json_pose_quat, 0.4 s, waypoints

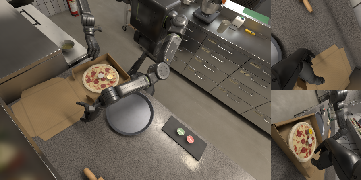R 481 -68 116, 54 3 -84, -7 100 -1, 9, tips 15 30 124, 15 64 125, 6 44 75, -10 40 66, -22 39 59. L 735 203 95, 43 -81 -40, -35 -56 76, 54, tips 15 0 124, 15 -94 125, 6 -44 74, -10 -40 66, -21 -39 60. Base. Camera 756 532 765, -43 -30 -85, -71 69 12
{"right": {"position": [0.481, -0.068, 0.116], "rotation": [0.284, -0.035, 0.958, 0.007], "gripper": 0.009, "thumb": [0.015, 0.030, 0.124], "index": [0.015, 0.064, 0.125], "middle": [0.006, 0.044, 0.075], "ring": [-0.010, 0.040, 0.066], "little": [-0.022, 0.039, 0.059]}, "left": {"position": [0.735, 0.203, 0.095], "rotation": [0.469, 0.835, -0.047, 0.285], "gripper": 0.054, "thumb": [0.015, 0.000, 0.124], "index": [0.015, -0.094, 0.125], "middle": [0.006, -0.044, 0.074], "ring": [-0.010, -0.040, 0.066], "little": [-0.021, -0.039, 0.060]}, "base": [0.000, 0.000, 0.000]}

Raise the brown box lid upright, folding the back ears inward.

{"right": {"position": [0.416, -0.092, 0.119], "rotation": [0.252, -0.032, 0.967, 0.010], "gripper": 0.010, "thumb": [0.015, 0.029, 0.124], "index": [0.015, 0.065, 0.125], "middle": [0.006, 0.043, 0.074], "little": [-0.021, 0.039, 0.059]}, "left": {"thumb": [0.015, 0.001, 0.124]}}
